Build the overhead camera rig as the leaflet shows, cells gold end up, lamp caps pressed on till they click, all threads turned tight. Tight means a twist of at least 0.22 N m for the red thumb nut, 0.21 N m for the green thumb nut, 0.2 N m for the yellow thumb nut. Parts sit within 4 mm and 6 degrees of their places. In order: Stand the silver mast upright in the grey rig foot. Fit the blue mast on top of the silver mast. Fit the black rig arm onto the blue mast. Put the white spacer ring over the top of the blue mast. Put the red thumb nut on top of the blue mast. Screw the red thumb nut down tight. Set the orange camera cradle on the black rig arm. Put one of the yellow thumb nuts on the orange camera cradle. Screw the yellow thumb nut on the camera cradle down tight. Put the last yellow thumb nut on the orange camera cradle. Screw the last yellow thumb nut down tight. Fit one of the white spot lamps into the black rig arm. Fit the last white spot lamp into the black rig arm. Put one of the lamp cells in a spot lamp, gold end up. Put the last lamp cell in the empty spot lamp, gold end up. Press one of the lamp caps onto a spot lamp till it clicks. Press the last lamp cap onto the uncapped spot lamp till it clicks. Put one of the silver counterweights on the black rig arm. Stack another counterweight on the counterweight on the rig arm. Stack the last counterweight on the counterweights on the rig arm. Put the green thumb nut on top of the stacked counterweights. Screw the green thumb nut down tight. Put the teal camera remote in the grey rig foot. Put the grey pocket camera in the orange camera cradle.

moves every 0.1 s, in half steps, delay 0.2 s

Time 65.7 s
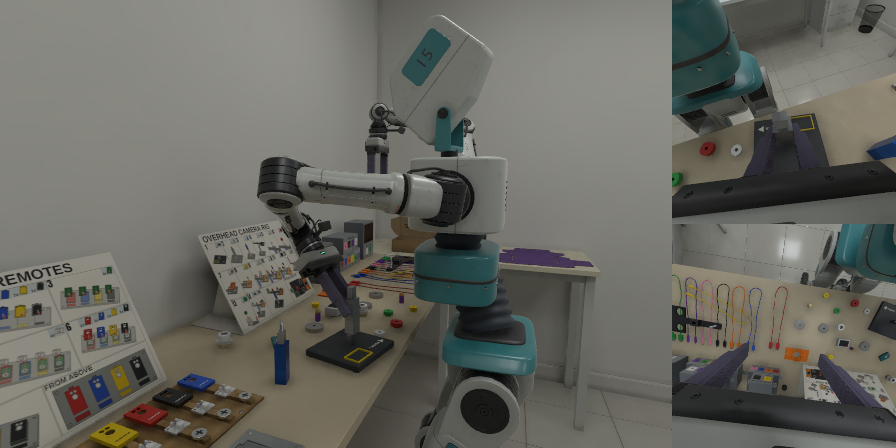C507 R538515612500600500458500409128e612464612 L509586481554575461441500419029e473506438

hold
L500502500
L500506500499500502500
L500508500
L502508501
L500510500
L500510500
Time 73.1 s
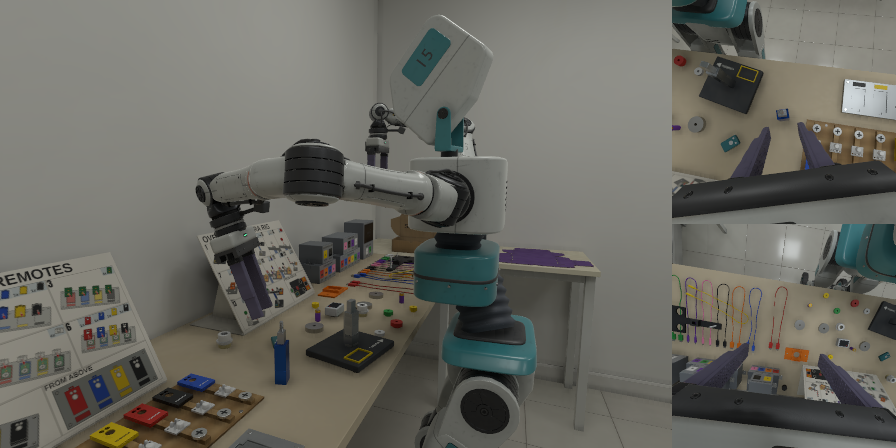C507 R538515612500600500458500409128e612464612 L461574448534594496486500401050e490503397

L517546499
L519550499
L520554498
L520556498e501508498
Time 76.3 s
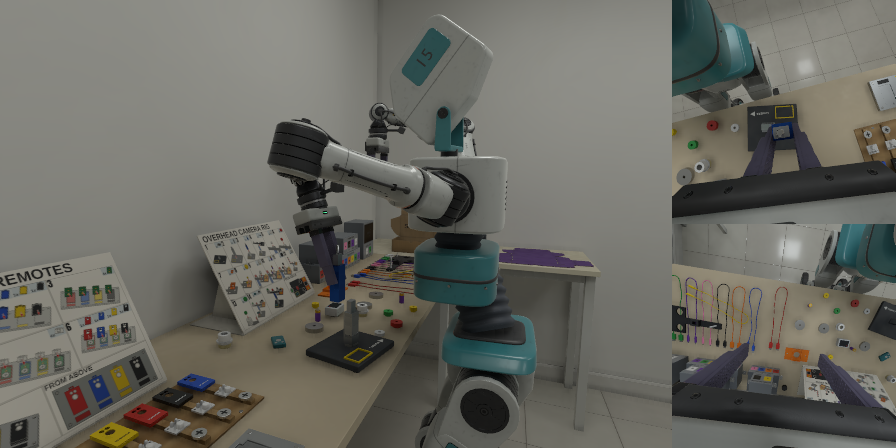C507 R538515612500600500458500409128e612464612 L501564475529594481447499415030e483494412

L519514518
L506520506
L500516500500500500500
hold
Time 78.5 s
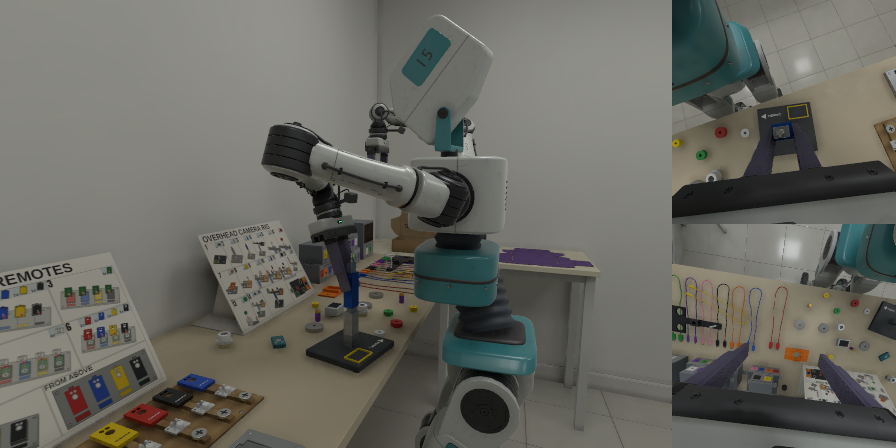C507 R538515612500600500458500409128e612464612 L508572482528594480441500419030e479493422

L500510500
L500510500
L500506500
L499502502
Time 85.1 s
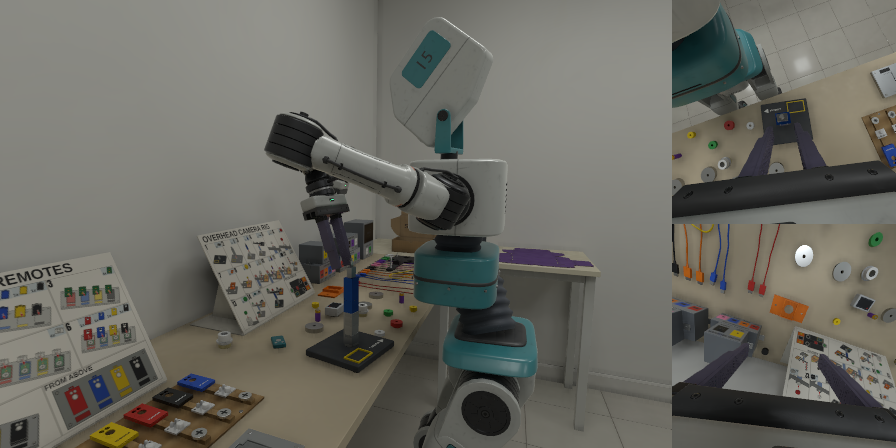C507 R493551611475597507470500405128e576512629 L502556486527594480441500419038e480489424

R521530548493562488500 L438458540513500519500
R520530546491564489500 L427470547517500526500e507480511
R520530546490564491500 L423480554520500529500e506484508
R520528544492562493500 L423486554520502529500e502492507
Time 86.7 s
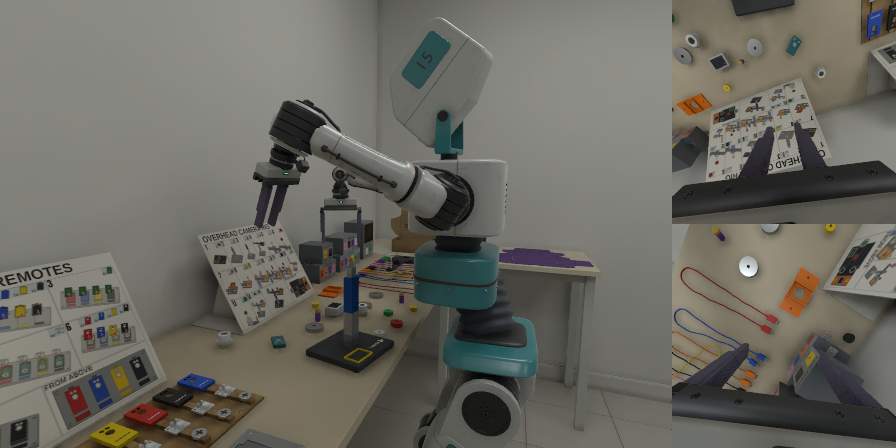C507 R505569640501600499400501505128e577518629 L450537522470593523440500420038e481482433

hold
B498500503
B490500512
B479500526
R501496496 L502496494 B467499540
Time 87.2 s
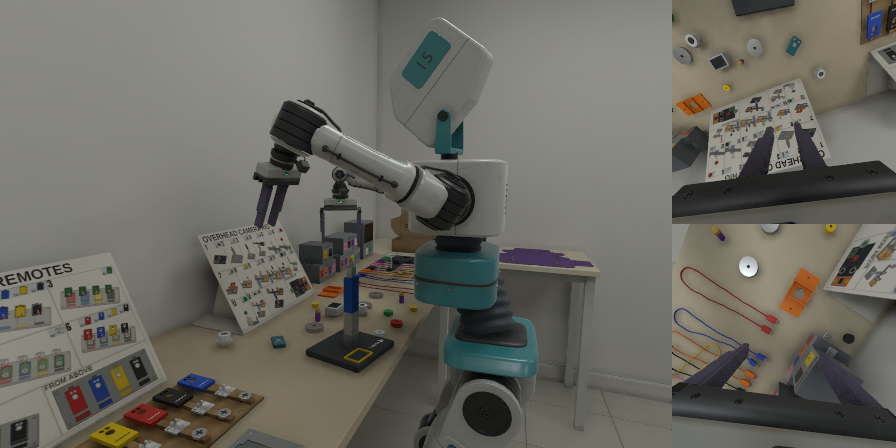C507 R505570640501600499400501504128e577518629 L450538521470593523440500420038e482482432

R499496496 B457498552
L503498497 B450497561
B445496568
R500500500 B443496571
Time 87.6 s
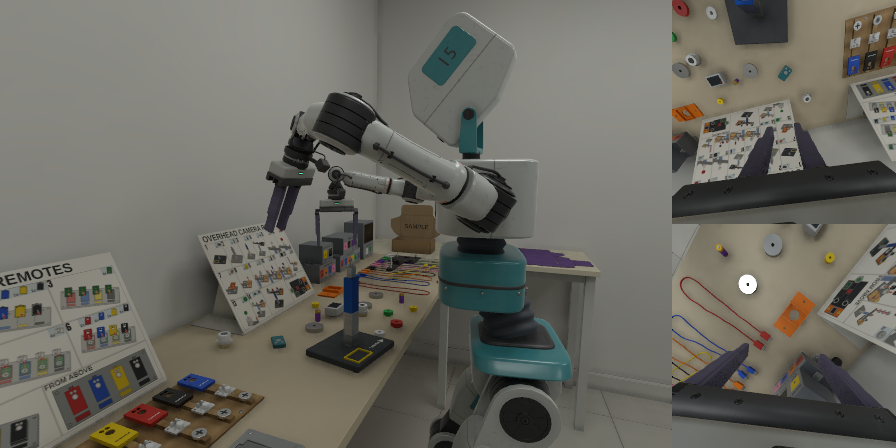C507 R500569621501600499400501490128e574518622 L462537497467593518451500413038e502482416

B443496571
R500500500 L500500500 B445497568
B450497562
B457498553
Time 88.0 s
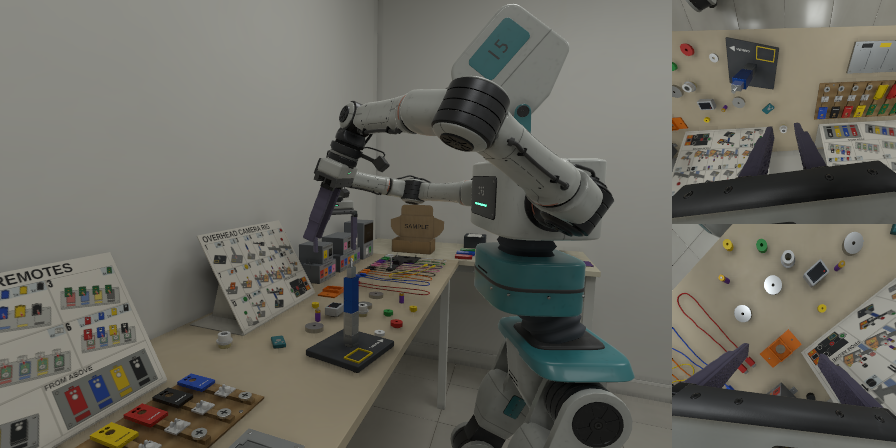C507 R499569592501600499405501469128e571518608 L489537462464592511471500404038e545482391

R499502502 B466498542
R499502504 B477499529
L495502503 B489500515
R499504504 L494502505 B493500504
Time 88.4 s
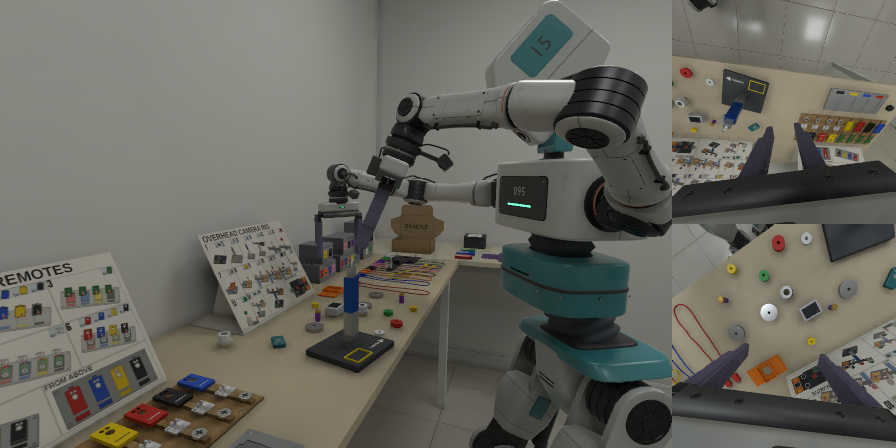C507 R503569571501600500411501455128e570518598 L513537441462592505486500401038e581482379

B485500499
B469500499
B455500500
B446500500
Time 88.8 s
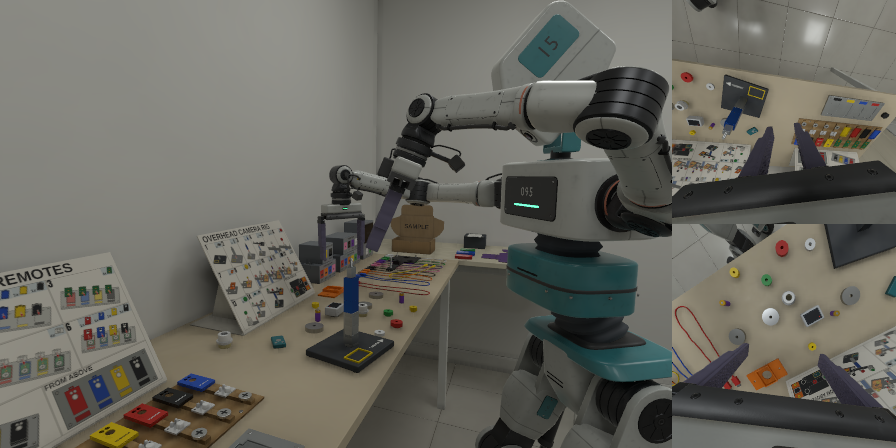C507 R507570571502600500411501454128e573518597 L518538441463593505488500401038e589482379

B444500500
B448500500
B458500500
B471500500
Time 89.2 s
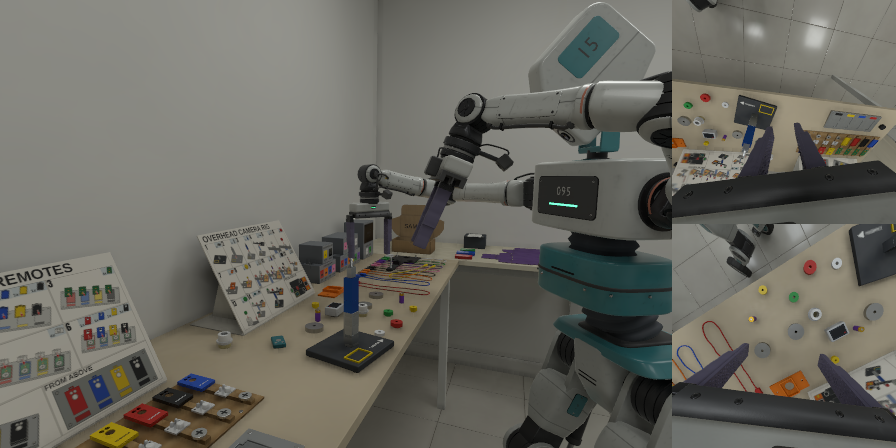C507 R531569573501600500411501454128e595518599 L542537443462593505488500401038e611482381

R496502499 B487500500
B502500496
B514500486
B522500475
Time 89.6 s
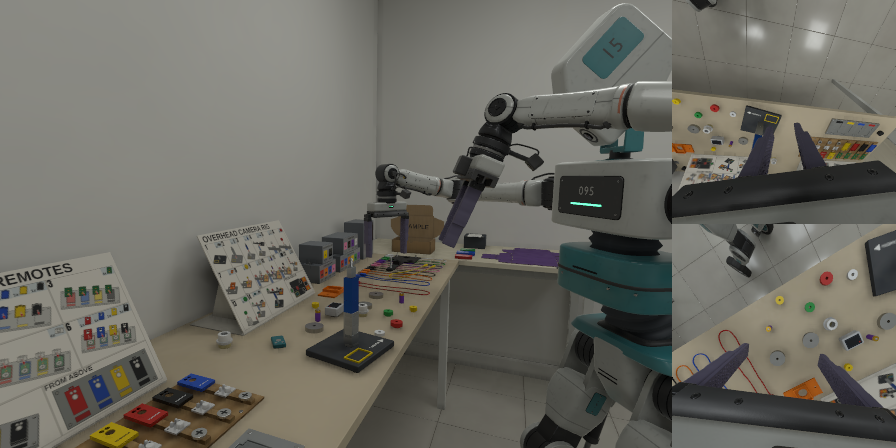C507 R542569574501600500411500454128e609518600 L553537444462592505488500401038e625482382

R499502504 B530499464
B537498454
R499502502500502500500 L497502503 B544498445
R499502502 B550497437
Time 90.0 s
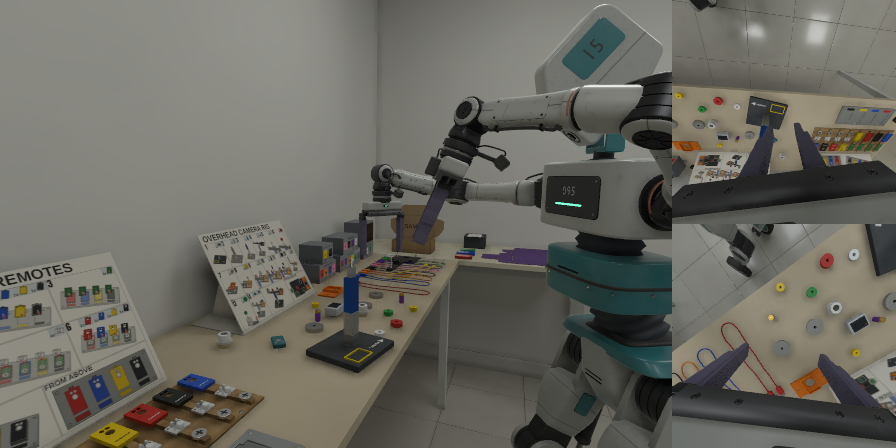C507 R539569586501600500408501462128e608518605 L538537455463592508479500402038e608482386

B555497431
B559496427
L499500502500502500500 B561496425
B562495424
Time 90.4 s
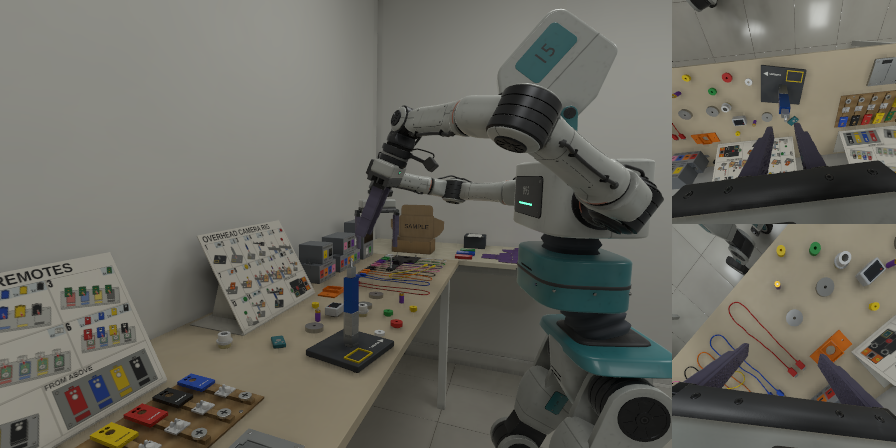C507 R538569613501600500402500482128e610518617 L511537485465593515460500408038e568482402

B561495424
B559496426
R502500501 B556496430
B551497436
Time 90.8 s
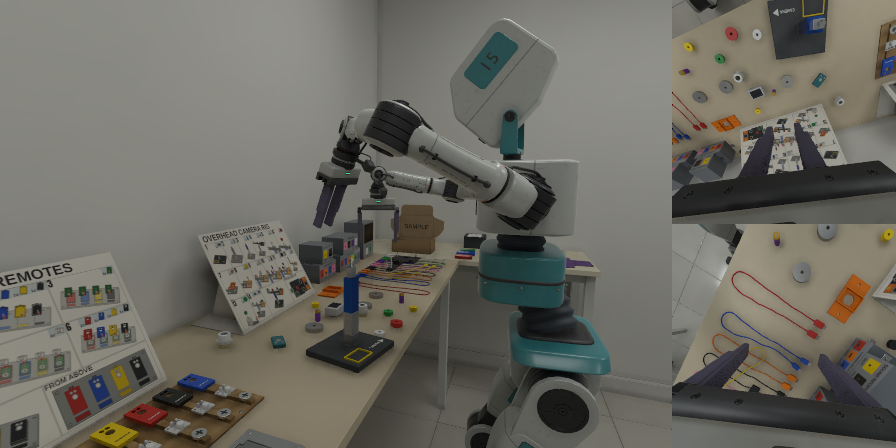C507 R543569644501600499400501505128e615518631 L488537526470593523439500421038e524482432

B545498444
B539498452
B531498462
R498500499 L501500498 B522499472
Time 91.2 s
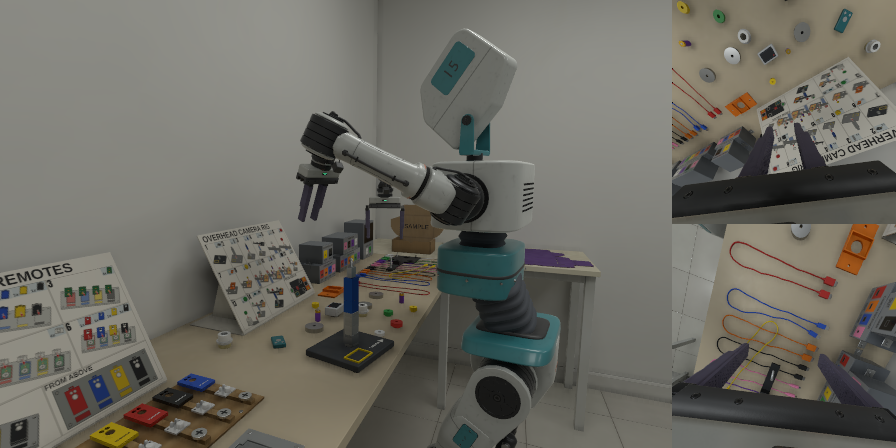C507 R553569668500600499403501524128e622518642 L476537563475593528425500434038e493482465

B513500483
R499498496 L500498494
R499498498 L499498496500498500500
hold
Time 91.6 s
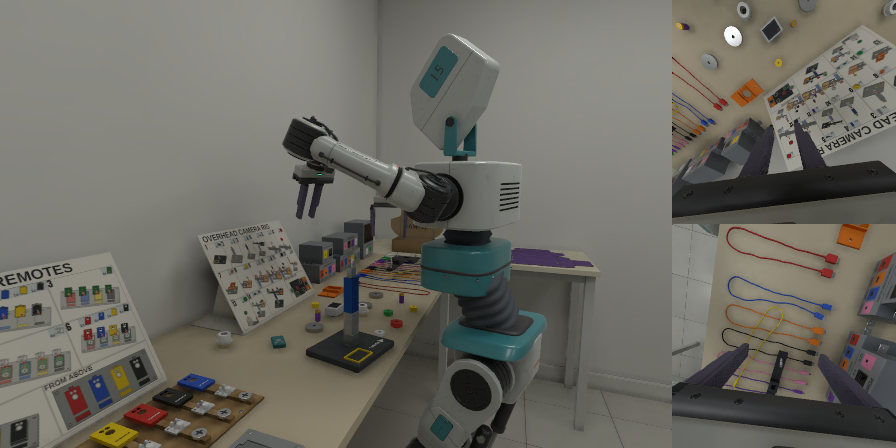C507 R558570677500600499405501531128e625518647 L474538577477593530420500440038e481482482

hold
hold
hold
hold
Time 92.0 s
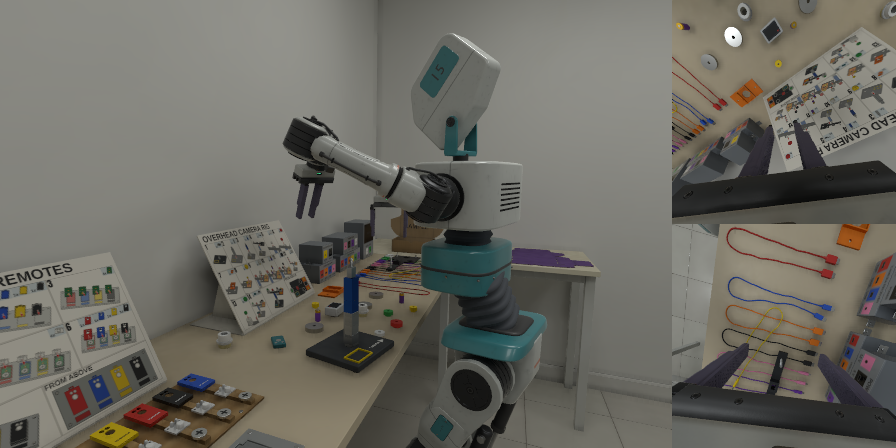C507 R558569676500600499405501531128e625518647 L474537577477593530421500439038e481482482

R510506516498510501460
R522512532495524503460
R528516540493542504460
R527516542490558505500
R526516544489564507500
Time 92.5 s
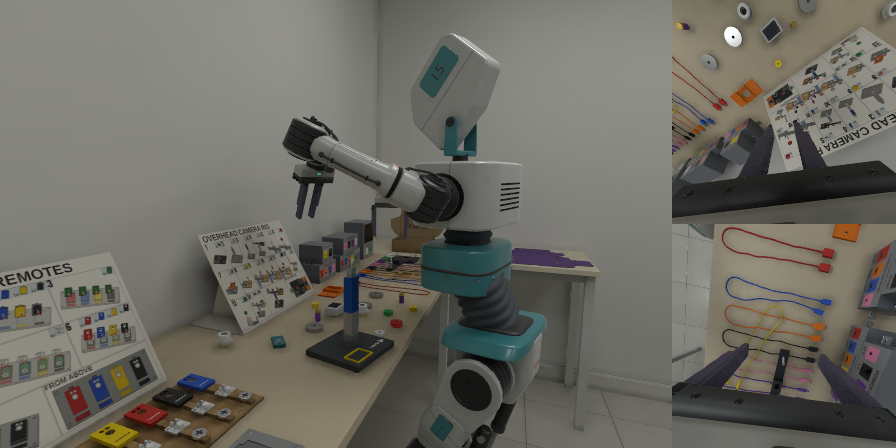C507 R560571680499600497408500539128e626518647 L474537577477593530421500439038e481482482

R526516545491566508460
R526516545493566510471
R524516545494566513500
R525516547497564511500
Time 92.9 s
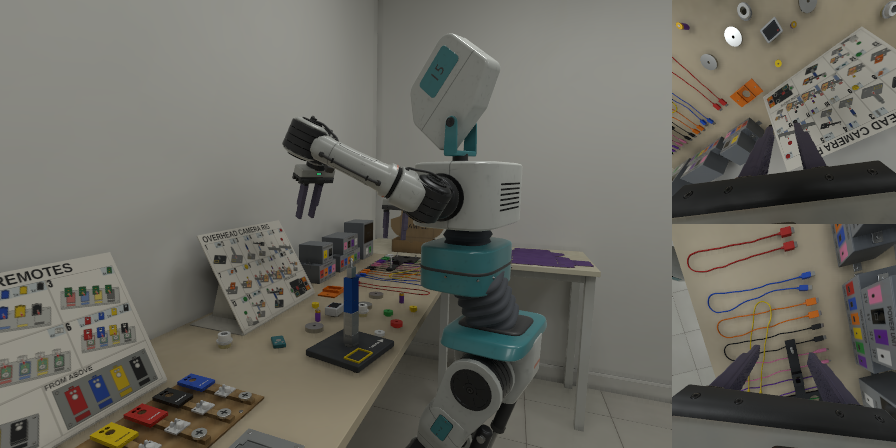C507 R567575690490599491441501581088e630520647 L474537577477593530421500439038e481482482

R523518547497564511500
R523518549498566514500
R525522549500566513500
R525524547502564513500
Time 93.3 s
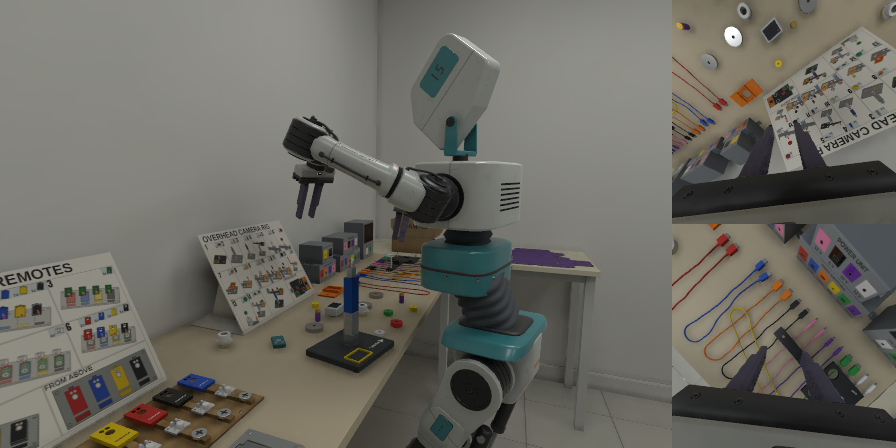C507 R572578699479598495481501598059e635522646 L474537577477593530421500439038e481482482

R524526545504562514500
R520534537503548509500
R515540527502532507500
R508536515501516502500
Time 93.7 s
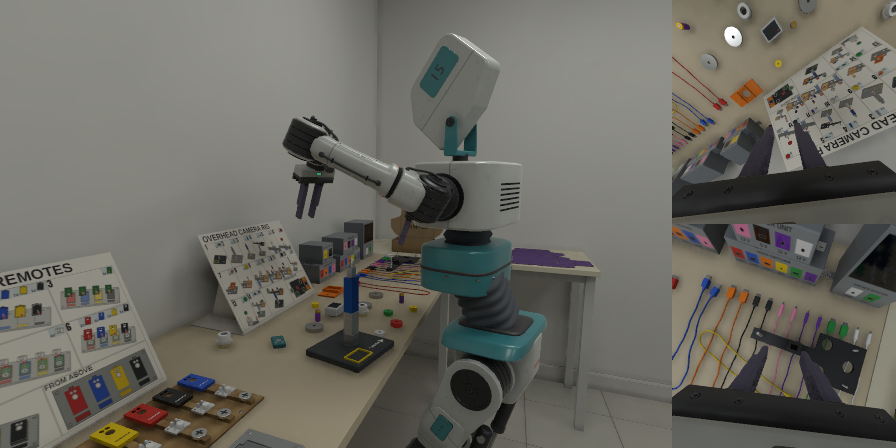C507 R577583710470595509530501595059e644524645 L474537577477593530421500439038e481482482

R503524505
hold
hold
hold
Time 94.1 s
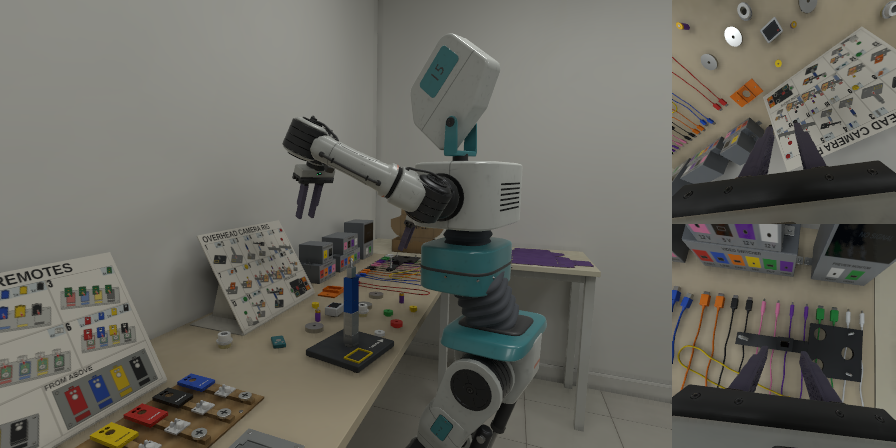C507 R580591714469594514544501590059e646527644 L474537577477593530421500439038e481482482

R500500500
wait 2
R493518502
R486538506
R483552509502500501500
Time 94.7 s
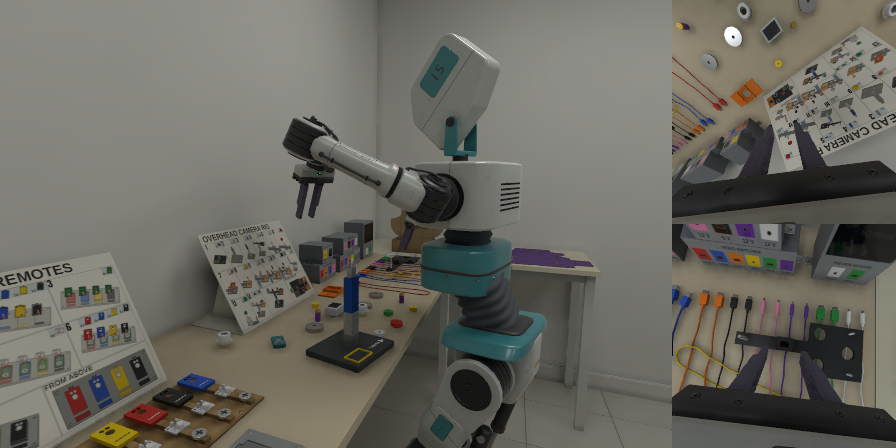C507 R579591714469594514544501590059e646527644 L474537577477593530421500439038e481482482

R483554509
R485548508
R488538507502502499460
R493524504502502499460
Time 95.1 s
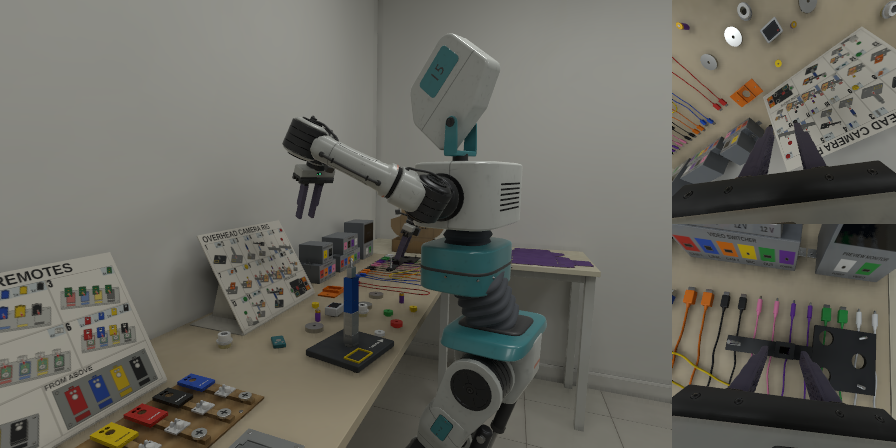C507 R576602716469594515544500590059e641531644 L474537577477593530421500439038e481482482

R497512503500500500460
hold
hold
R500500500500500500460
